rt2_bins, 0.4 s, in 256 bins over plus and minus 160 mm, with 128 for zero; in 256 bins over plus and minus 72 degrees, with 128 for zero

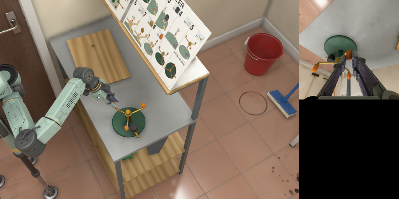R 595 -299 119, 35 -30 -89, 63 78 -1, 17. Base. Camera 175 -1109 1601, 33 41 -85, 80 -60 2

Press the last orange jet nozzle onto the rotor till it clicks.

0 128 128 131 129 128 128 255 128 128 128
